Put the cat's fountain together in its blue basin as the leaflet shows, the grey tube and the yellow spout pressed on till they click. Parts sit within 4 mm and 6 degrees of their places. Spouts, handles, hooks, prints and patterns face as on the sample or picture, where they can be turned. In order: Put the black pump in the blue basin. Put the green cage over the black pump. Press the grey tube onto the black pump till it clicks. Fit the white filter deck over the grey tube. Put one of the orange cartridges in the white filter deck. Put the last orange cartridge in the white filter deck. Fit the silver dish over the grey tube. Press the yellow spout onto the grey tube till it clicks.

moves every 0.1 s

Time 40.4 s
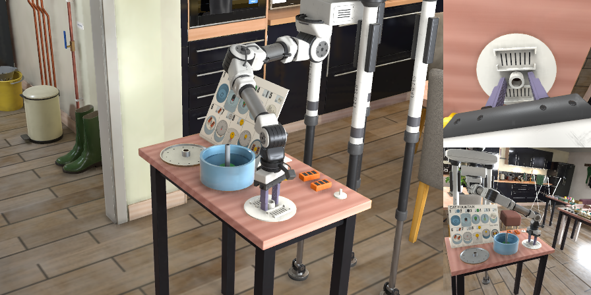C524 R540741668500600500436500423045e516648748

R500501500500500500460
R500500500500500500462
hold
hold
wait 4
R500487500500504500500
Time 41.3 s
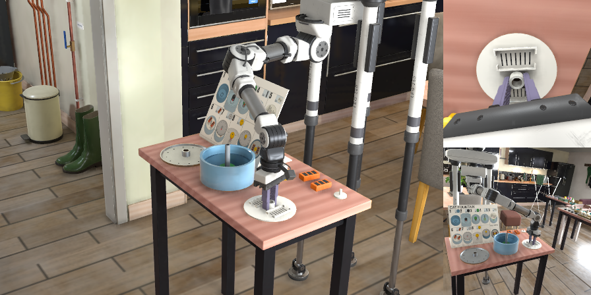C524 R540741668500600500436500423027e516648748

R500474501500509500500
R499463503500516500500
R496458506500522499500
R491458513500526499500
R486461521501528500500
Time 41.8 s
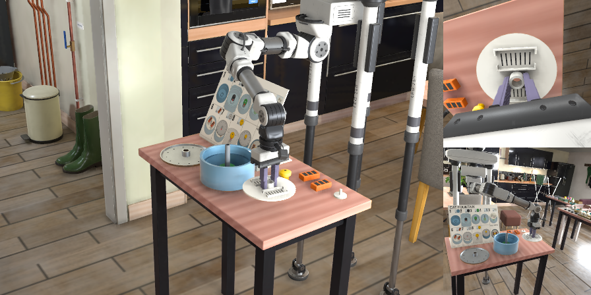C524 R538723671501600500415500448027e513636754

R480468529501528500500
R476474535500528499500e486471535
R474478538500529499500e486472540
R474480539500529500500e485483542
R473481539501529500500e483494544
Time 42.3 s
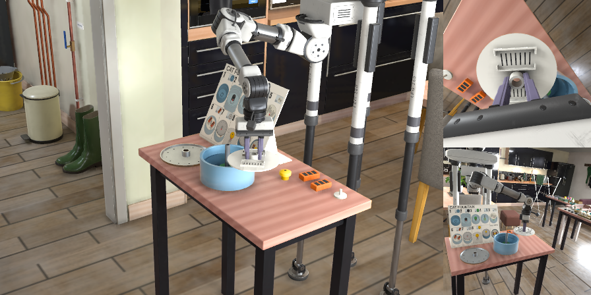C524 R526708689500600500400500498027e506622773

R473482539501529499500e483502546
R473481539500529499500e487499546
R473483539500528500500e489502546
R474491538500528500500e492502542
R476504535501528500500e495502536
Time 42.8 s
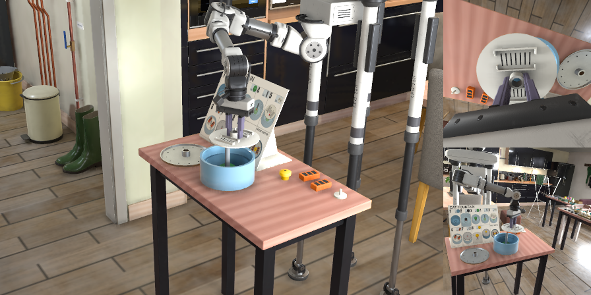C524 R512700710501600499413501550027e499623798

R484515522501523500500e498502520
R493521509500517500500
R498515502500509500500
R499505500500503500500
hold
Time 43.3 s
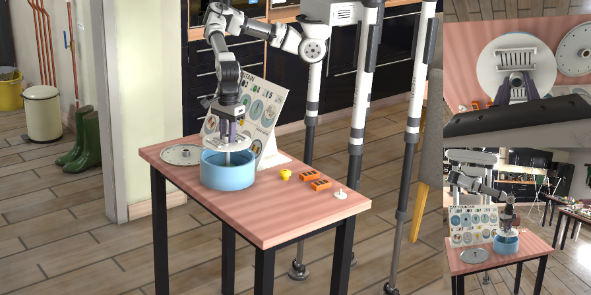C524 R507706716501600500429501571027e499624803

hold
R501500500
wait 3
R500502501
R501503501501500501500
R502504501
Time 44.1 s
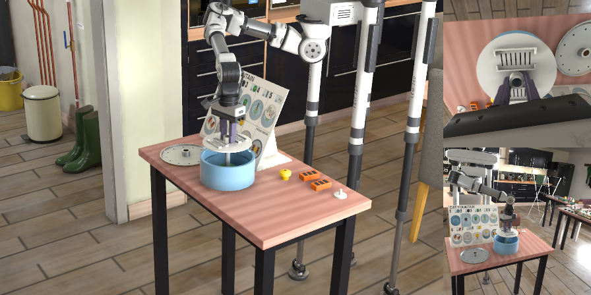C524 R508707717500600501429500571027e499624803

R501505500
R500511500
R500517500
R500520500
R500520500
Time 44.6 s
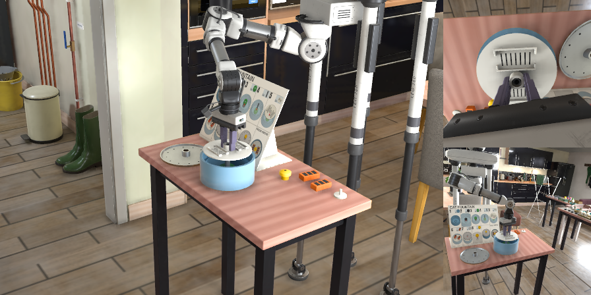C524 R508715717500600501429499571027e498627802

R500520500
R500521500
R500520500
R500519500
R500513500
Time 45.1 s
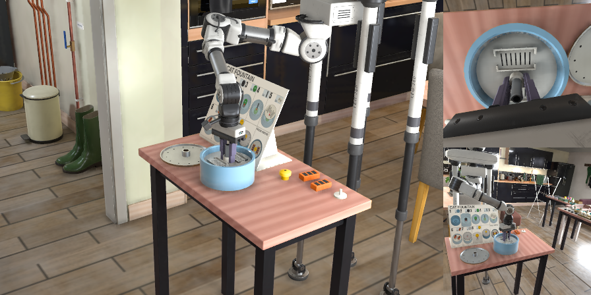C524 R508726717500600501429499571027e496633800

R500506500
hold
R500501500
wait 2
R500500500
R500500500501500500518
hold
R500500500500500500500
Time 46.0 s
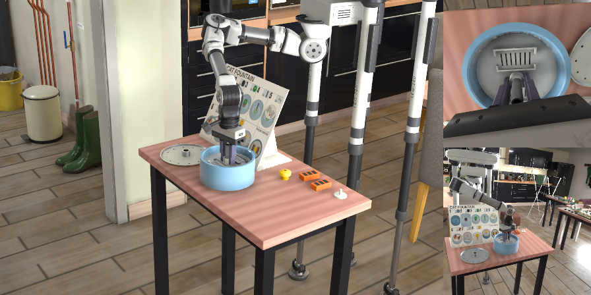C524 R508726717500600501429499571027e496634799

hold
hold
hold
hold
hold
R500488500
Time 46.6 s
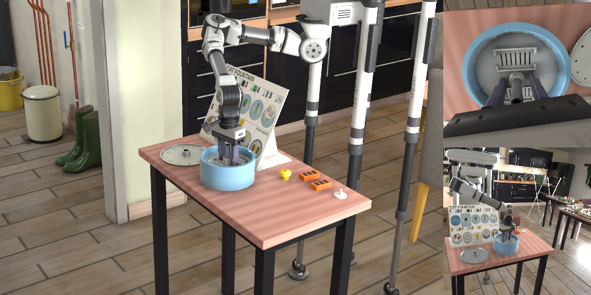C524 R508726717500600501429499571045e496634799

R500475500
R500464500
R501459500500499500500
R503457501500494500500
R508460501501488500536
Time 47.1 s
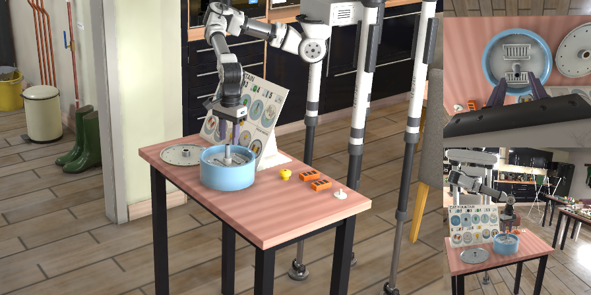C524 R509705717500600501425499566045e499624803

R522470501501484500500e501495503
R536483502500482500500e497508500
R544501503500481499500
R547513503500480499500
R549519503500479500500
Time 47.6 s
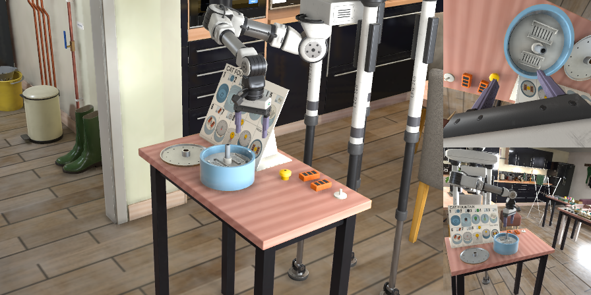C524 R529703718500600501407500537081e498625801

R549520502500479500500
R549521503501480500500
R549521503501480500500
R549520503500479499500
R548520503500479499500
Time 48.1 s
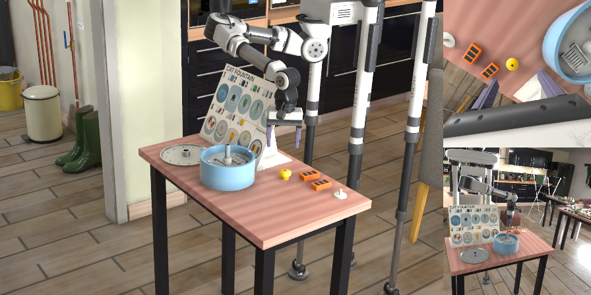C524 R556713719499600501400499499081e499630786

R548520503500480499500
R547522502500480500500
R541529502500479500500
R532535502500480500500
R519534502500484499500
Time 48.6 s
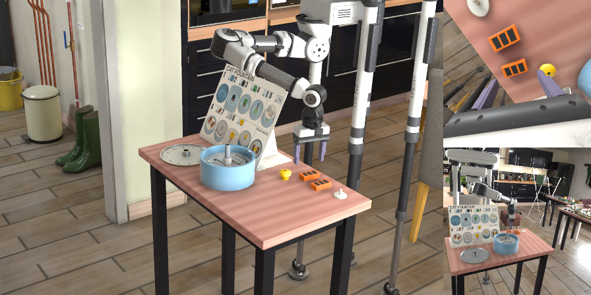C524 R577729720499600501407500462081e505638766

R508527501500489499500
R501515500499494500500
hold
R500500500500500500500
hold
hold
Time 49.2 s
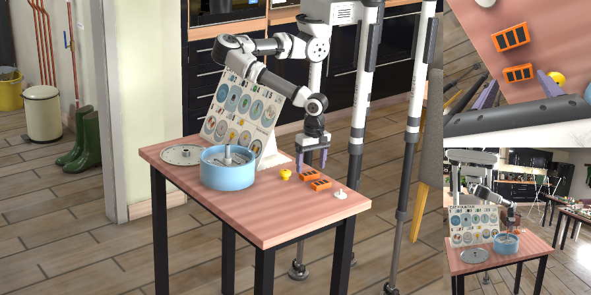C524 R578734720499600501411500455081e506643763

R499502499
R498503499500500499500
R498504499
R499503499
R500503499
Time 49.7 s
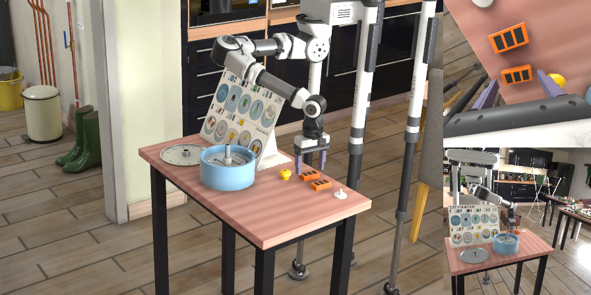C524 R577736720500600501411501455081e506644764

R500504500
R499507500
R499509500
R500507500
R500504500
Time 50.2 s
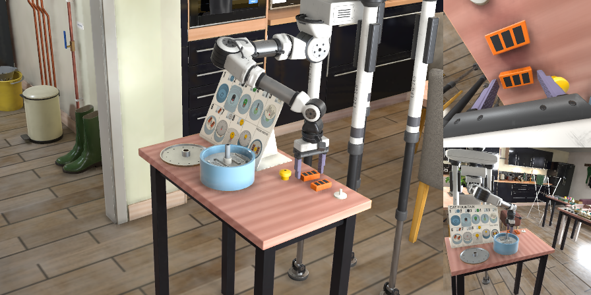C524 R577739720500600501411501455081e506646763

R500502500
hold
hold
R500500500500500499478
hold
hold
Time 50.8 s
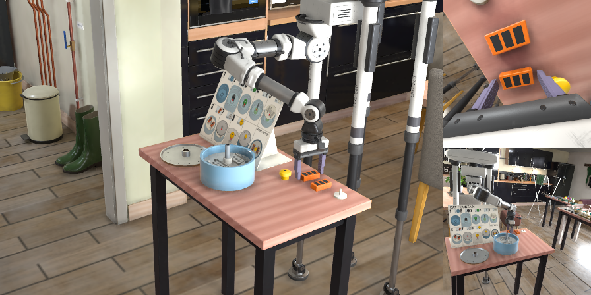C524 R577739720501600501411501455081e506646764

hold
hold
hold
hold
R500500500500500500493
R500500500500500500504
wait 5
R500488500500503501500
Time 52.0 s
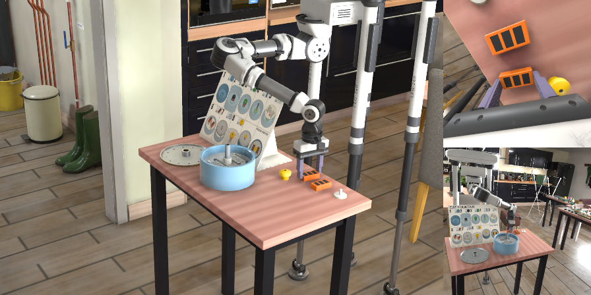C524 R577739720501600501410501456063e506646764

R498475500500507500500
R493465500500514500500
R486462501500519500500
R476464501500522500500
R466469501500523500500
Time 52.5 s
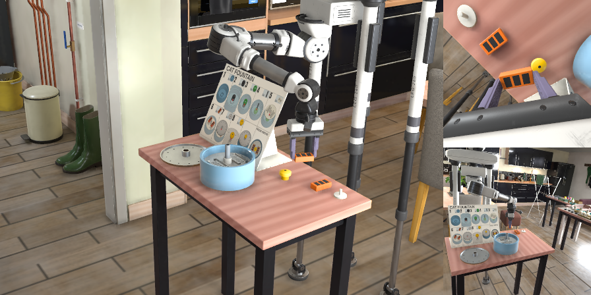C524 R569721720501600500401501485063e503636772

R458475502500524500500
R454481502500525500500
R452484501500525500500
R451484501500525500500
R451483501500525500500e496493535
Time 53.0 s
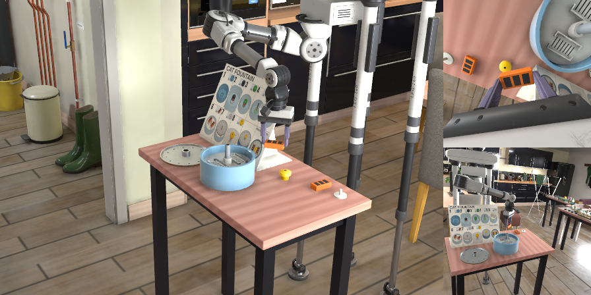C524 R547712721501600500404501527063e498629794

R451484501500525501500e498494530
R450486501500525501500
R451491502500525500500
R457507501500525500500
R466523501500524500500
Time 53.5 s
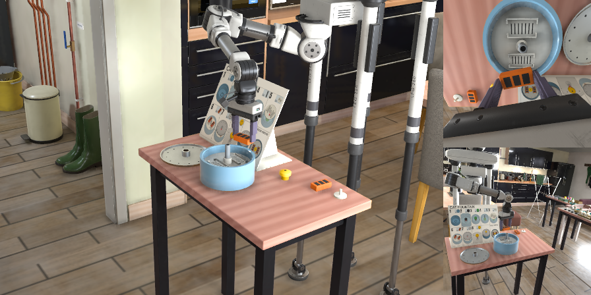C524 R520709722501600500429501571063e497627807

R480529500500520501500
R492526500499514501500
R499515500499507501500
R501505500
hold
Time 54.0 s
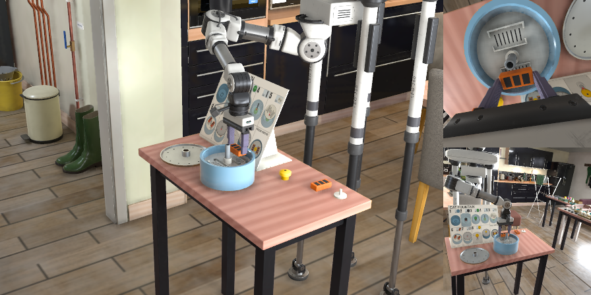C524 R516717722500600499443501582063e496632807

hold
hold
R500504500501500499500
R500510499
R500515499501500499500
R500515500
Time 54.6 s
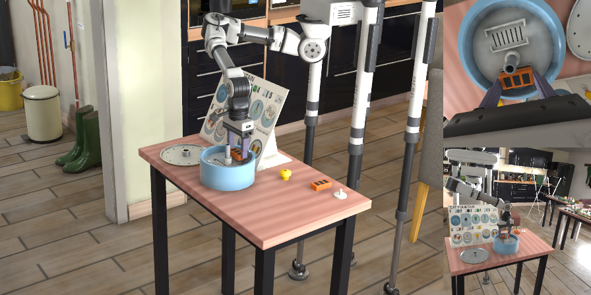C524 R516722722501600500443501582063e496634805

R500511500
R500505499
R500502500
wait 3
R500500500500500500517
hold
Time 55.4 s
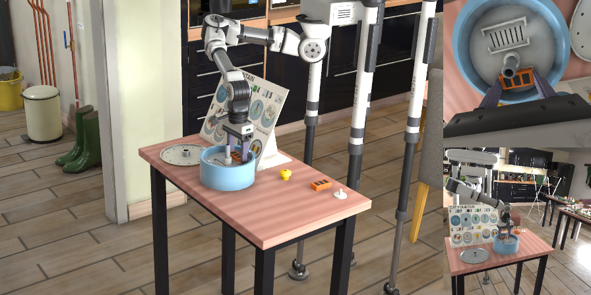C524 R516724722501600500443501582063e496635805

hold
hold
hold
hold
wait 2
R500487500500499500500
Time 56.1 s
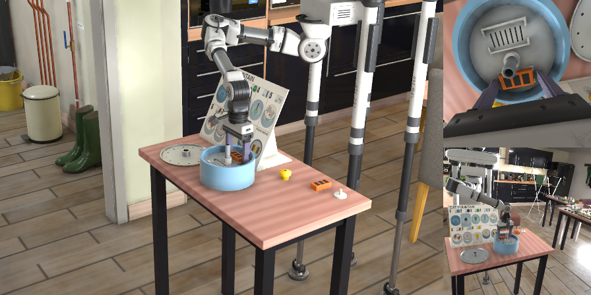C524 R516724722501600500443501582080e496636805

R502474500500496500500
R510465498500488500500
R520466495500480500500
R533480491500476500500
R545497488501474500500
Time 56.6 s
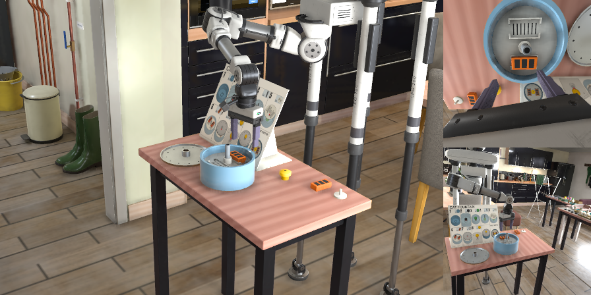C524 R524710720501600500424501565080e497628803

R550508487501473500500
R551513487500473500500
R551515487500473500500
R551515487500473500500
R551515486500473500500
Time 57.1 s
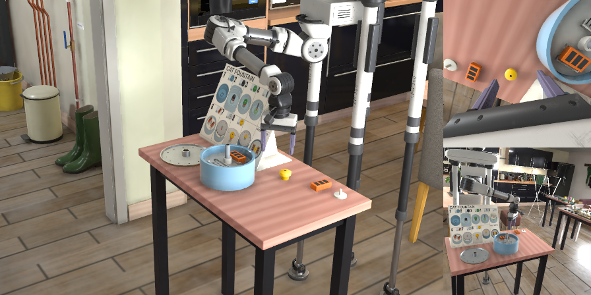C524 R551716713500600501402500520080e500632782

R551515487500473500500
R550515487500473500500
R550515487500473499500
R548519487500473499500
R543523488499474500500
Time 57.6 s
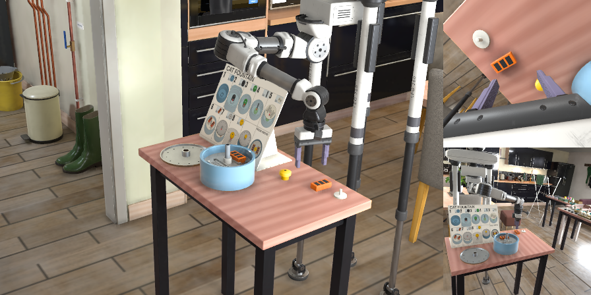C524 R578725705500600501405501469080e510639758

R528525493499479500500
R513524497500485500500
R503515499500492500500
hold
R500501500
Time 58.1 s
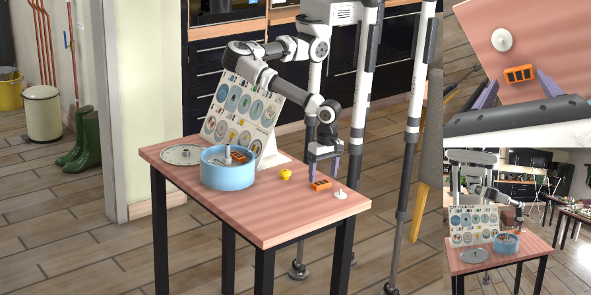C524 R585734703500600501415500448080e515645750

R500500500
hold
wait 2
R498502500
R497504500
R497504499
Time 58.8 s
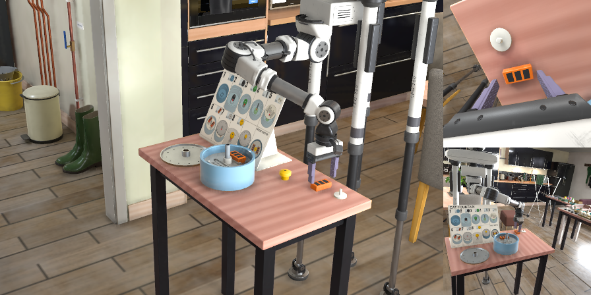C524 R585735703500600501415500448080e515645750

R498504499499499499500
R499504500
R499505500500500500500
R499507500
R500509500
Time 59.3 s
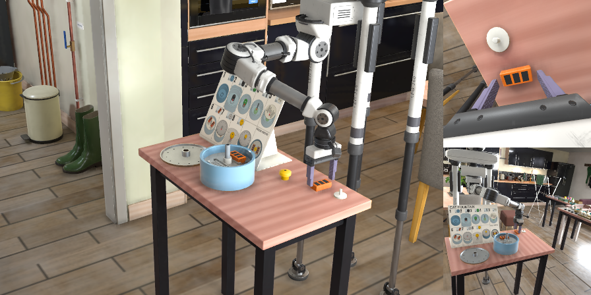C524 R584737703500600500415500447080e514647751

R500507500
R500504500
hold
hold
R500500500500500500478
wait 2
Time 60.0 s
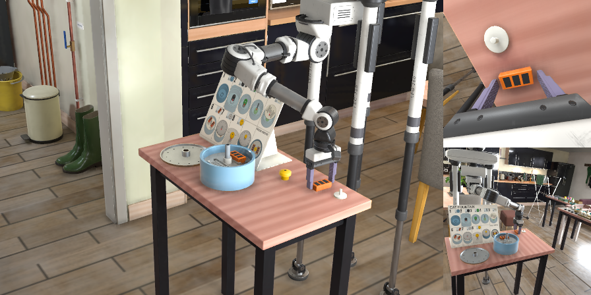C524 R584740703500600500415500447080e514648750

hold
hold
hold
hold
hold
R500500500500500500493
R500500500500500500504
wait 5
R499487500500502500500
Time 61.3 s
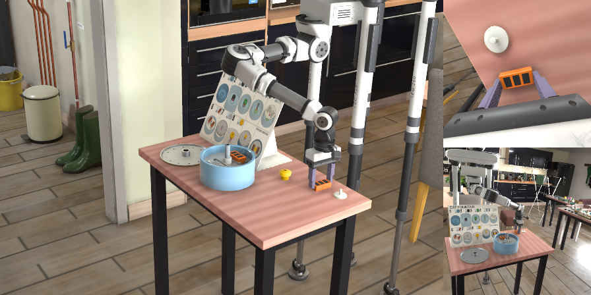C524 R584739703500600500415500448063e514648750

R495474501500505500500
R484466502500510500500
R472465502500515500500
R462467503500517500500
R457470504500517500500
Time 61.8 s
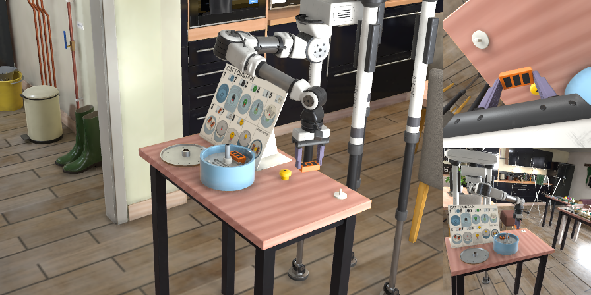C524 R571722704500600500405500469063e508638761

R455472504500517500500
R454472504500517500500
R454472504500517500500
R455472504500517500500
R455472503501518500500
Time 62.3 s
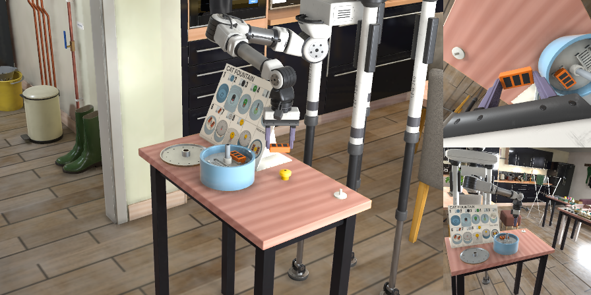C524 R547706707500600500400500500063e501629781

R455472503501518500500e494490529
R454471503500517500500
R454472504500517500500
R455472504500517501500
R455471503500517501500
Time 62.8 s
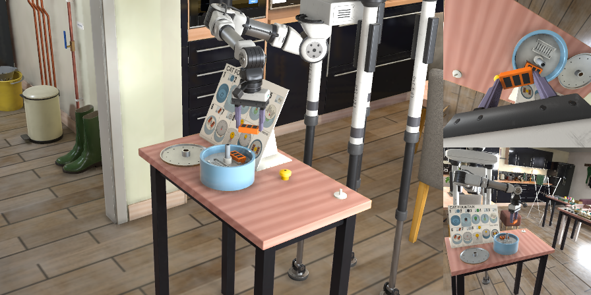C524 R522691709500600500405500532063e500623795

R455472503500517500500
R455477504500517500500e498501513
R458497504500517500500e494516510
R464519502500517501500e493521506
R477538501500517501500e494520502
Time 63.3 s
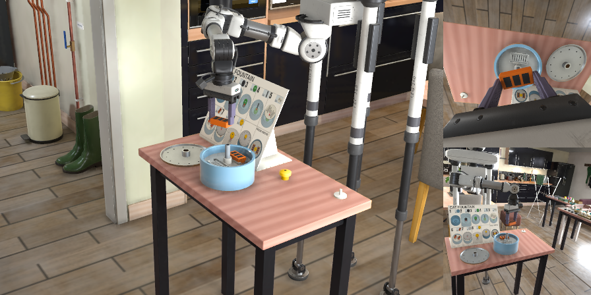C524 R501690711500600500420500560063e498626801

R492548500499517500500
R499553500499517500500
R500552500500517500500
R500543500500514500500
R500531500499510500500
